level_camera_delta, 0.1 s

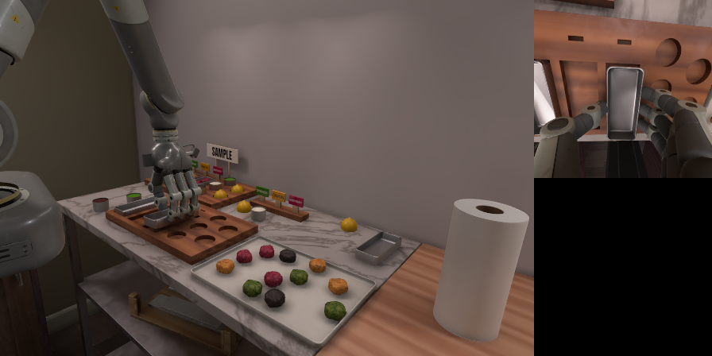R -237 335 831, 5 100 -8, 78 -9 -63, 49, tips 0 -37 175, 30 36 178, 0 36 178, -30 36 178. Base. Camera 392, 1 28 96, 100 -3 0

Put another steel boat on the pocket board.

R499502505500500500485t500527492i500484497m500484497r500484497 B500500500
